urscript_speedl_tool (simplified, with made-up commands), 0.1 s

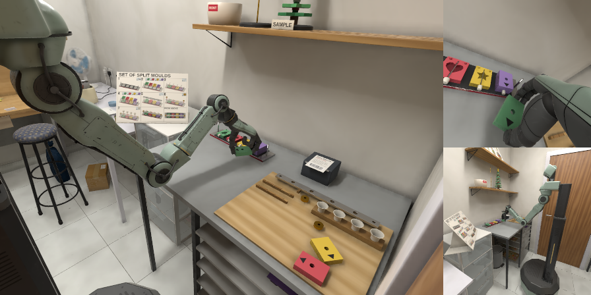R 114 524 945, 2 100 0, 97 -2 25, 70, tips 19 11 149, 31 101 150, 8 101 150, -13 51 67. Base. Camera 594, 2 48 88, 100 -3 0

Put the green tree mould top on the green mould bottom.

speedl(in_tool([0.276, 0.020, -0.006, -0.02, 0.01, -0.54]), a=5)
rq_move(132)
set_thumb([0.000, 0.000, 0.000])
set_index([0.000, 0.000, 0.000])
set_middle([0.000, 0.000, 0.000])
set_ring([0.000, 0.000, 0.000])
set_base([0.000, 0.000, 0.00])
